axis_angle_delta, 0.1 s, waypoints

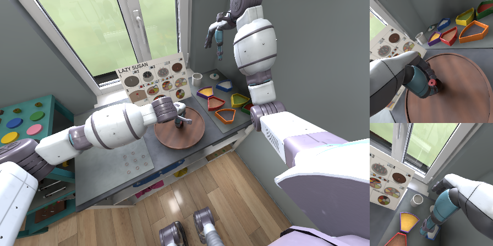R 808 -437 324, -1 0 -100, 100 0 -1, 119, tips 21 -14 152, 30 130 154, 6 130 155. L 585 -143 91, 0 2 -100, -81 59 1, 20, tips 23 -34 154, 34 -73 155, 9 -75 154. Base. Head -22 56. Camera 202 -25 673, 51 -20 -83, -37 -93 0

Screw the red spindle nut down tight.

right position: 0.0 -0.1 -0.1; rotation: 0.58 -0.77 -0.25 0.4; thumb: 0.0 0.0 0.0
left position: 0.1 0.1 0.0; rotation: -0.05 0.04 -1.00 23.0; gripper: 0.3; thumb: 0.0 -1.6 -0.4; index: -0.2 0.7 -0.3; middle: -0.1 0.7 -0.3
base: 0.0 0.0 0.0
head: 0.2 0.0
